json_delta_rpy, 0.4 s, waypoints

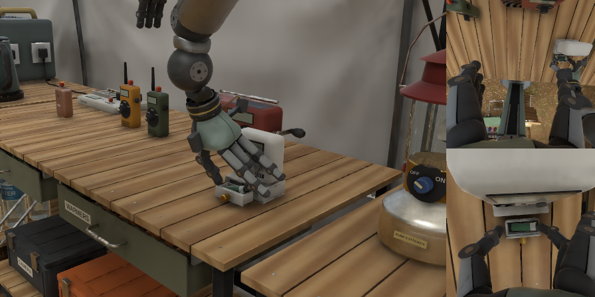R 526 -247 41, 37 -11 -92, 4 -99 13, 59, tips 0 -39 145, 23 100 131, 0 37 147, -23 97 134. L 560 -24 320, 0 0 -100, 0 -100 0, 126, tips 0 76 145, 23 -74 147, 0 -74 147, -23 -74 147. Camera -94 -816 364, 69 66 -30, 70 -71 3

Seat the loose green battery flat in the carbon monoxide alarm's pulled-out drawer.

{"right": {"position": {"x": 1.3, "y": 1.2, "z": -4.0}, "rotation": {"roll": -5.2, "pitch": -0.1, "yaw": 0.0}, "grip": 0.47, "thumb": {"thumb_x": 0.0, "thumb_y": -0.6, "thumb_z": 0.0}, "index": {"index_x": 0.0, "index_y": 2.3, "index_z": -2.3}, "ring": {"ring_x": 0.0, "ring_y": 4.3, "ring_z": -4.3}}, "left": {"position": {"x": -0.2, "y": -0.7, "z": 0.0}, "rotation": {"roll": -0.1, "pitch": -0.1, "yaw": 0.0}}}
